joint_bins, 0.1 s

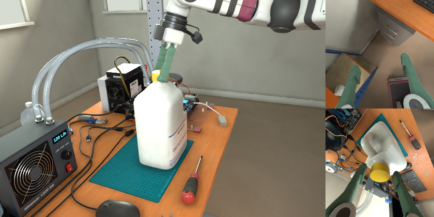R joints 22 77 69 73 -88 -3, 422 -636 273, 31 -6 -95, 19 98 0, 64. L joints 45 25 86 -157 104 17, 580 210 239, 44 0 -90, 10 -99 5, 100. Torso joints 770. Camera 652 -16 470, -31 -85 -42, -93 37 -5

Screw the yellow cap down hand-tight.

144 123 106 125 119 85 164 128 128 128 128 128 128 255 128
